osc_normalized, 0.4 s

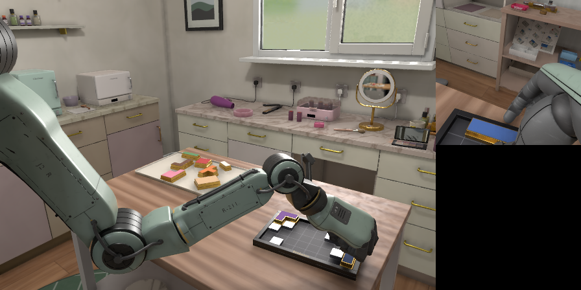R 456 -595 47, 45 -9 -89, -21 -98 -1, 18, tips 18 29 148, 20 80 150, 8 52 89, -13 49 80. Base. Camera -239 -572 520, 87 37 -33, 39 -92 -3

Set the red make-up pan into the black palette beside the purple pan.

[0.244, 0.345, 0.181, -0.174, 0.175, 0.276, 0.49, 0.005, -0.048, -0.002, -0.004, 0.067, 0.001, 0.000, 0.000, 0.000, 0.000, 0.000, 0.000, -0.001, 0.000, 0.001]
